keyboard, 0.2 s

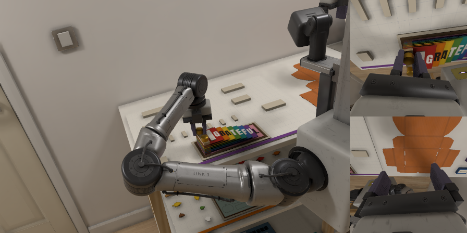R 544 411 1197, 0 100 0, 87 0 48, 94. L -16 606 859, 0 100 0, 100 0 -1, 24. Base. Camera 684, -9 53 84, 99 16 0

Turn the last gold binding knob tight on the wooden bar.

L> z15
